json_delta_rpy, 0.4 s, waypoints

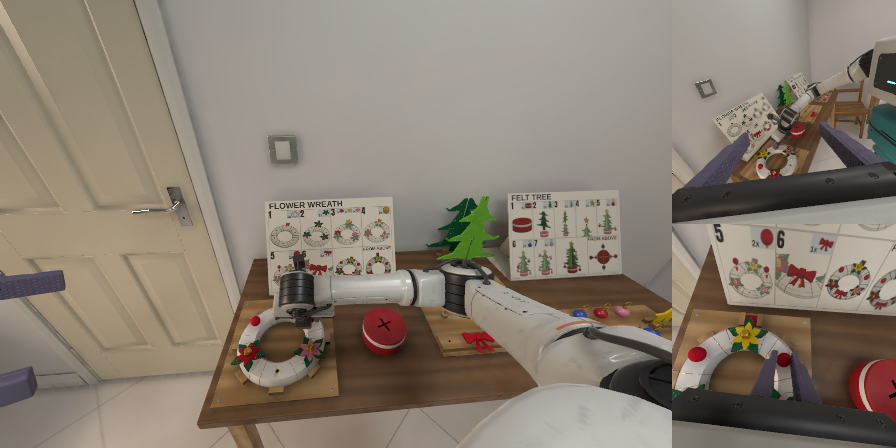R 531 -248 825, 40 -29 -87, -59 -81 0, 24. L 437 97 1164, 3 -96 -28, -100 -2 -3, 128. Base. Head -36 30. Camera 143 -53 1364, 70 -51 -50, -59 -81 0

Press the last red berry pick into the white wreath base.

{"right": {"position": {"x": 0.1, "y": 0.0, "z": 0.0}, "rotation": {"roll": 0.0, "pitch": 0.1, "yaw": 0.0}, "grip": 0.30}, "base": {"forward": -0.2, "left": 0.1, "turn_left": 0.0}, "head": {"pan": 0.1, "tilt": 0.1}}
